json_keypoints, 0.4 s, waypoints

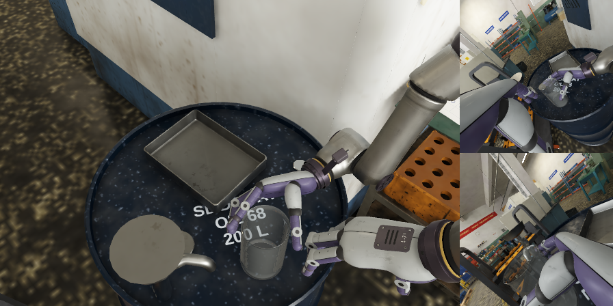R 562 -238 107, 37 89 -25, 92 -38 0, 106, tips 16 -12 136, 28 115 137, 5 116 138, -18 116 134. L 452 -102 247, 0 0 -100, -86 51 0, 106, tips 17 12 136, 28 -115 137, 6 -116 138, -18 -116 134. Camera 650 124 822, -4 -62 -79, -100 8 -1
{"right": {"points": [517.0, -345.2, 137.0, 503.8, -213.8, 106.8, 619.7, -262.2, 107.0], "thumb": [16.5, -12.2, 135.7], "index": [28.4, 114.8, 137.3], "middle": [5.5, 115.8, 137.8], "ring": [-17.6, 115.8, 133.9]}, "left": {"points": [452.3, -101.9, 367.4, 398.4, -69.9, 247.3, 506.5, -133.9, 247.4], "thumb": [16.5, 12.1, 135.8], "index": [28.4, -114.9, 137.3], "middle": [5.5, -115.6, 137.8], "ring": [-17.6, -116.1, 133.8]}}

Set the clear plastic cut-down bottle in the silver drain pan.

{"right": {"points": [517.9, -343.1, 134.7, 505.2, -212.0, 104.2, 620.0, -259.9, 104.5], "thumb": [16.5, -6.2, 136.7], "index": [27.4, 108.8, 138.3], "middle": [5.5, 109.8, 137.8], "ring": [-16.6, 109.8, 133.9]}, "left": {"points": [452.5, -101.8, 367.3, 398.4, -69.8, 247.3, 506.5, -133.8, 247.3]}}
